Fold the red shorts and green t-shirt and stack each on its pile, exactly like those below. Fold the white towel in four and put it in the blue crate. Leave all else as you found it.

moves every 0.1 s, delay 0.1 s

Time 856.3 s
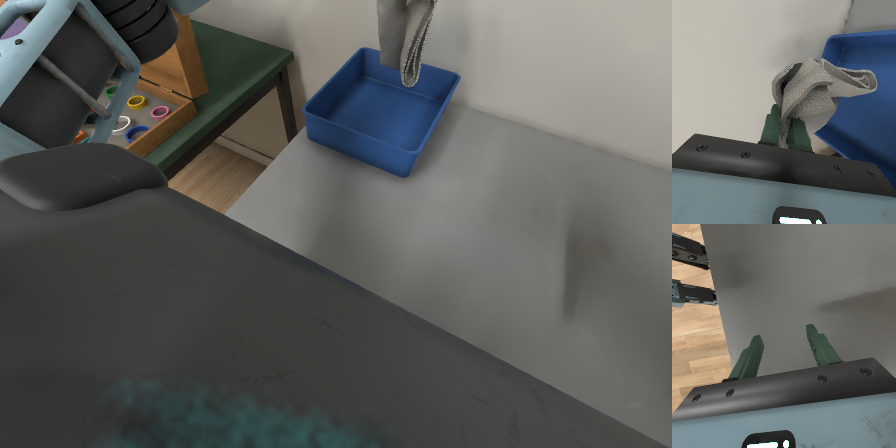C560 R610585250463591519546500589060e632536161 L536545414549554568471584455012e445527335 E529560

L506508511500498500500
L506507511500498500500
L505507509500498499500
L502504506500498499500
hold
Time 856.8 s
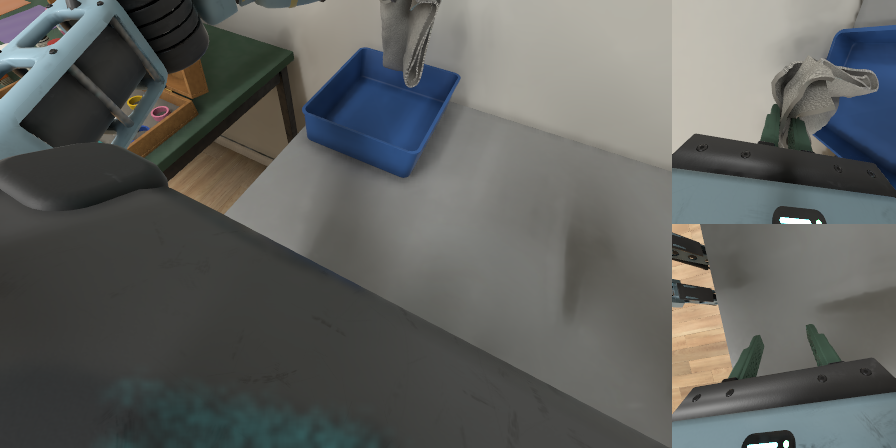C560 R610585250463591519546500589060e632536161 L539550420547553571473585454012e452530335 E529560

hold
hold
hold
hold
hold
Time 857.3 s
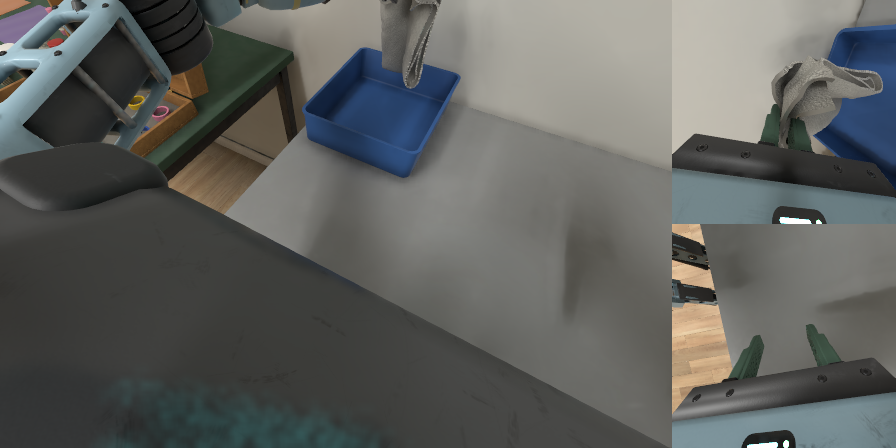C560 R610585250463591520546500589060e632536161 L539550421546553571473585454012e453530335 E529560

hold
hold
hold
hold
hold
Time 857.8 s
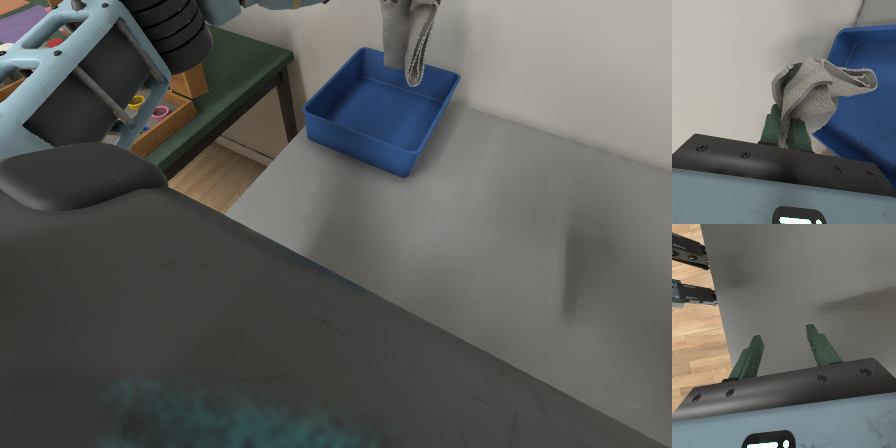C560 R610585250463591520546500589060e632536161 L539550421546553571473585454012e453530335 E529560

hold
hold
hold
hold
hold
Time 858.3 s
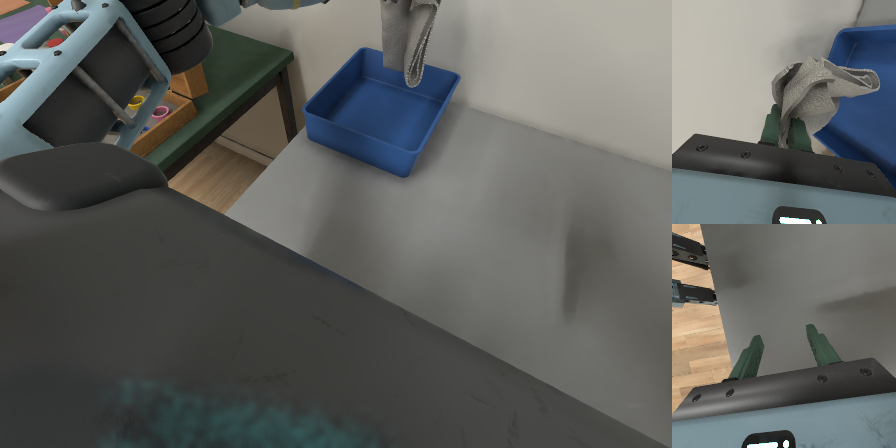C560 R610585250463591520546500589060e632536161 L539550421546553571473585454012e453530335 E529560

hold
hold
hold
hold
hold
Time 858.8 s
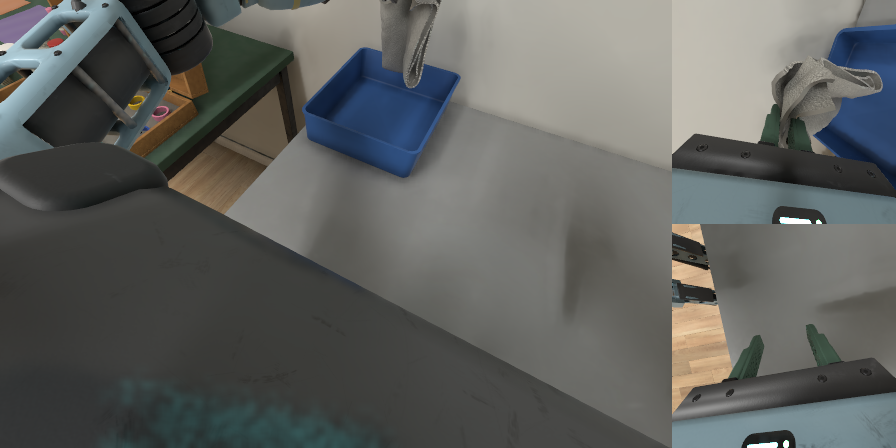C560 R610585250463591520546500589060e632536161 L539550421546553571473585454012e453530335 E529560

hold
hold
hold
hold
hold
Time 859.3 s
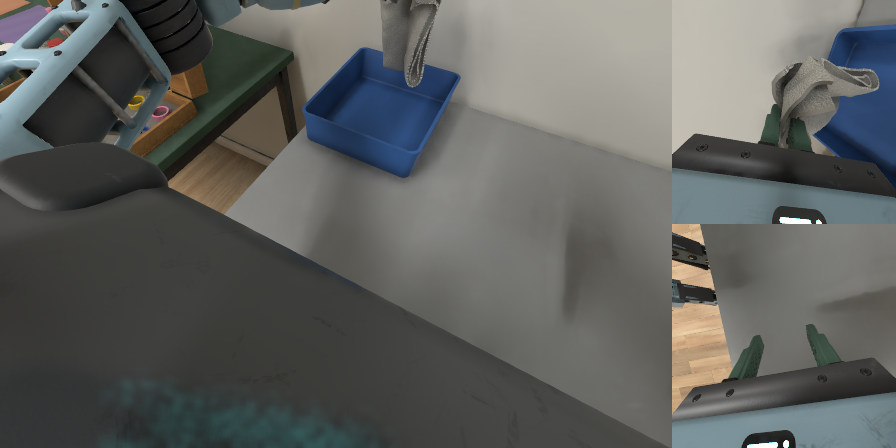C560 R610585250463591520546500589060e632536161 L539550421546553571473585454012e453530335 E529560

hold
hold
hold
L503503502
L505506505
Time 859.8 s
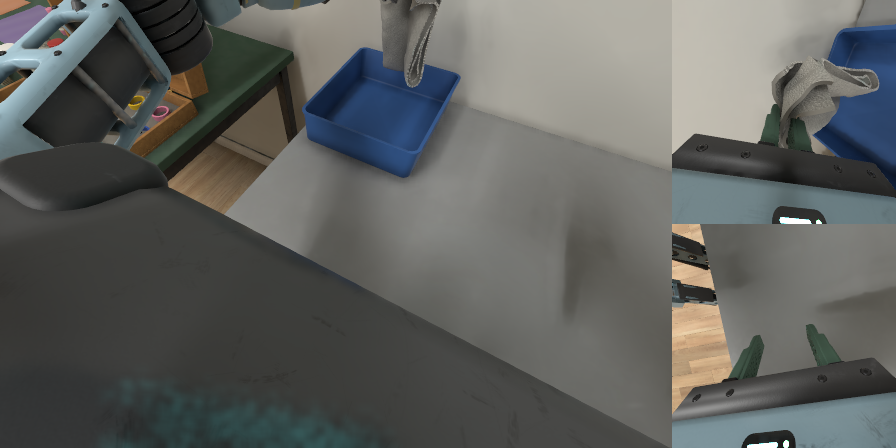C560 R610585250463591520546500589060e632536161 L539550421546553571473585454012e453530335 E529560

L506507506501499499500
L507508507
L507509507
L507510507501499499500
L507511507
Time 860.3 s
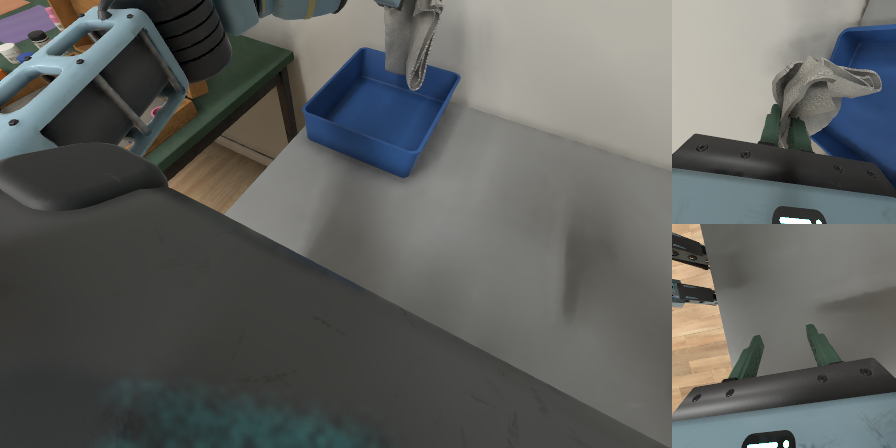C560 R610585250463591519546500589060e632536161 L543555424546552572474585455012e461533334 E529560

L507513507
L506513506501499499500
L506514506
L506515506501500499500
L505517505501500499500
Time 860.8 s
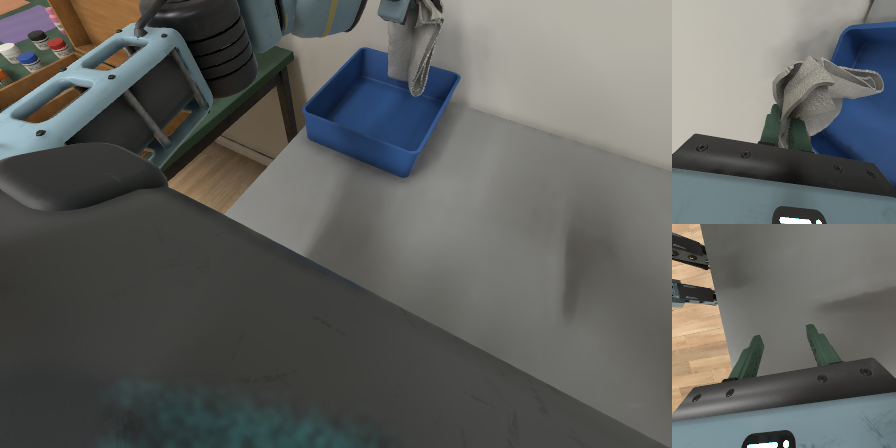C560 R610585250463591519546500589060e632536161 L546561428546551573475586456012e467536332 E529560

L505519505501499499500
L505519504
L502518502
L499514499
L494511494499500500500
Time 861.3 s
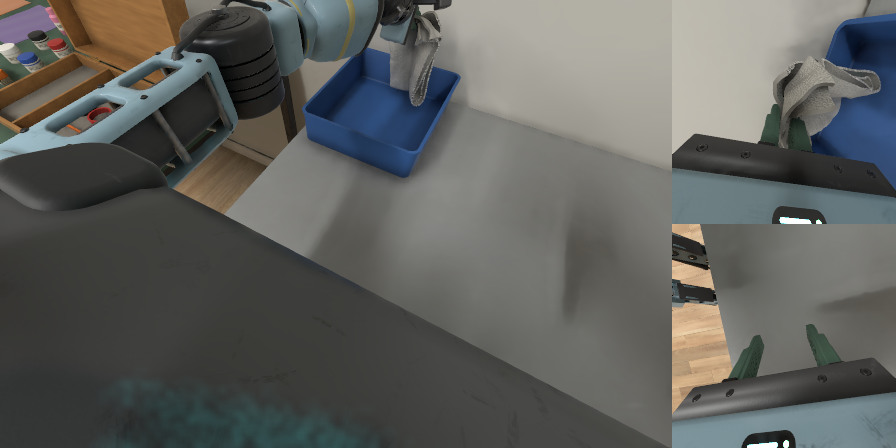C560 R610585250463591519546500589060e632536161 L548572430546549574476587457012e473542330 E529560

L490509489497500501500
L488508486496500502500
L488508486496500502500
L489509487496500502500e479497505
L490509488496500502500
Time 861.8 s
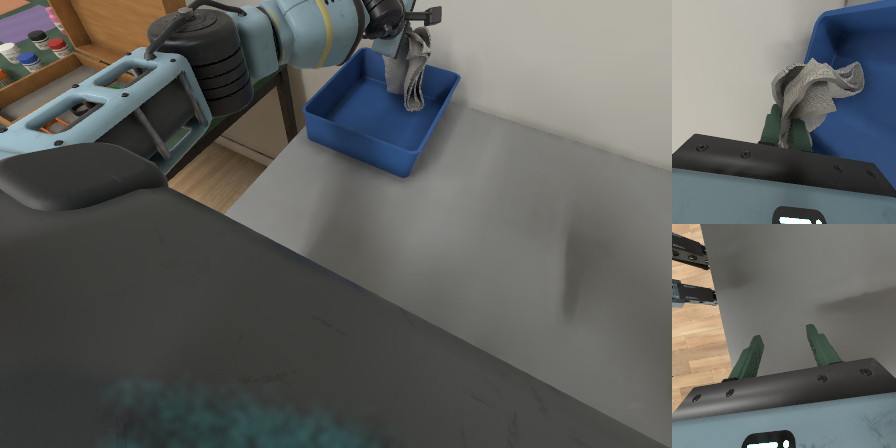C560 R610585250463591520546500589060e632536161 L543577424544554572473584453012e462543333 E529560

L490508488496500502500
L490510488496500502500
L491510489496500502500
L492509490496500502500
L493509490496500502500
